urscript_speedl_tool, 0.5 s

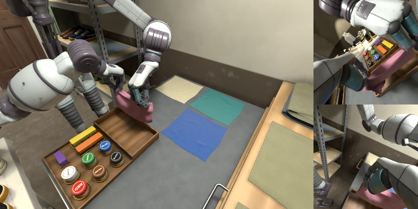R -215 410 614, -14 98 12, 67 0 75, 0, tips 23 66 148, 30 81 153, 6 65 152. L -58 410 507, 17 97 -16, 66 0 75, 0, tips 24 -56 152, 30 -76 153, 6 -61 155. Base. Camera 606, -1 64 77, 100 2 0

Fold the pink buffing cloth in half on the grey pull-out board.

speedl(in_tool([-0.002, -0.020, 0.000, -0.01, 0.04, 0.00]), a=5) # right
rq_move(255) # right
set_thumb([0.000, 0.000, 0.000]) # right
set_index([0.000, 0.000, 0.000]) # right
set_middle([0.000, 0.000, 0.000]) # right
speedl(in_tool([0.001, -0.021, 0.000, 0.00, -0.05, 0.00]), a=5) # left
rq_move(255) # left
set_thumb([0.000, 0.000, 0.000]) # left
set_index([0.000, 0.000, 0.000]) # left
set_middle([0.000, 0.000, 0.000]) # left
set_base([0.000, 0.000, 0.000])
